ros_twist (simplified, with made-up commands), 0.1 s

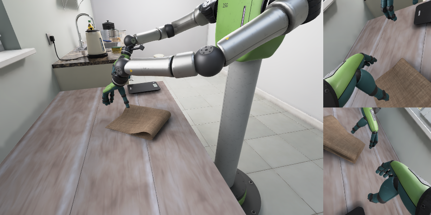R 554 -344 141, 0 1 -100, 82 58 0, 66, tips 15 6 124, 21 87 125, 4 88 125, -12 88 122, -28 90 109. L 630 -126 93, -7 -1 -100, -58 81 3, 96, tips 15 12 123, 21 -105 124, 4 -106 125, -13 -105 122, -27 -101 104. Camera 705 668 472, -31 -83 -47, -93 37 -4

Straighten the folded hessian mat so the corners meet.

right_twist: {linear: {x: 0.000, y: 0.000, z: 0.000}, angular: {x: 0.00, y: 0.00, z: 0.00}}
right_gripper: {position: 0.067}
right_thumb: {thumb_x: 0.000, thumb_y: 0.000, thumb_z: 0.000}
right_index: {index_x: 0.000, index_y: 0.000, index_z: 0.000}
right_middle: {middle_x: 0.000, middle_y: 0.000, middle_z: 0.000}
right_ring: {ring_x: 0.000, ring_y: 0.000, ring_z: 0.000}
right_little: {little_x: 0.000, little_y: 0.000, little_z: 0.000}
left_twist: {linear: {x: -0.131, y: 0.117, z: 0.000}, angular: {x: -0.01, y: -0.05, z: -1.18}}
left_gripper: {position: 0.096}
left_thumb: {thumb_x: 0.000, thumb_y: 0.000, thumb_z: 0.000}
left_index: {index_x: 0.000, index_y: 0.000, index_z: 0.000}
left_middle: {middle_x: 0.000, middle_y: 0.000, middle_z: 0.000}
left_ring: {ring_x: 0.003, ring_y: -0.011, ring_z: -0.003}
left_little: {little_x: 0.000, little_y: 0.000, little_z: 0.000}
